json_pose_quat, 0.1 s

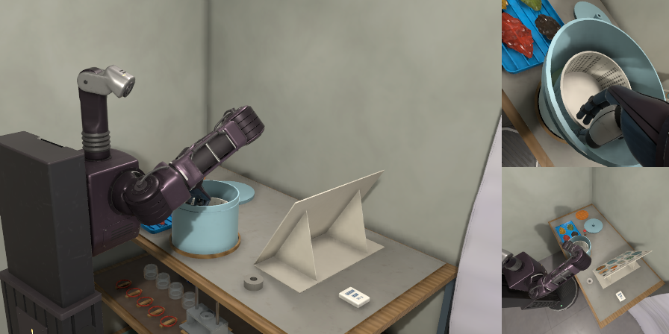R 389 11 129, -34 -3 -94, 93 10 -34, 15, tips 13 24 105, 20 51 105, 6 50 104, -8 35 48, -18 35 44. Base. Camera -664 -1007 835, 75 56 -34, 61 -79 4
{"arm": {"position": [0.389, 0.011, 0.129], "rotation": [0.116, -0.658, -0.733, 0.128], "gripper": 0.015, "thumb": [0.013, 0.024, 0.105], "index": [0.020, 0.051, 0.105], "middle": [0.006, 0.050, 0.104], "ring": [-0.008, 0.035, 0.048], "little": [-0.018, 0.035, 0.044]}, "base": [0.000, 0.000, 0.000]}

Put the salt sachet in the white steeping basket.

{"arm": {"position": [0.392, 0.012, 0.150], "rotation": [0.108, -0.659, -0.734, 0.123], "gripper": 0.017, "thumb": [0.013, 0.024, 0.104], "index": [0.020, 0.054, 0.105], "middle": [0.006, 0.053, 0.105], "ring": [-0.008, 0.034, 0.051], "little": [-0.017, 0.033, 0.049]}}
